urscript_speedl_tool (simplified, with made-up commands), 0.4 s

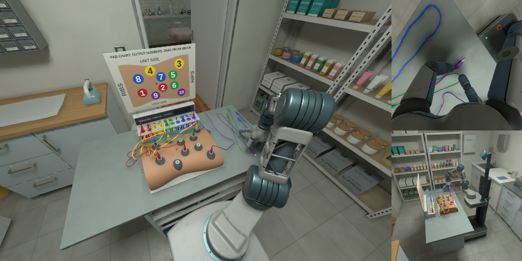R 332 637 502, 0 100 0, -90 0 -43, 19, tips 0 -19 158, 124 0 138, 0 19 157, -124 0 138. Base. Camera 1567, 0 71 70, 100 0 0

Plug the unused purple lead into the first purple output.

speedl(in_tool([0.010, 0.001, 0.077, 0.01, -0.02, 0.02]), a=5)
rq_move(225)
set_thumb([0.000, 0.000, 0.000])
set_index([0.000, 0.000, 0.000])
set_middle([0.000, 0.000, 0.000])
set_ring([0.000, 0.000, 0.000])
set_base([0.000, 0.000, 0.000])
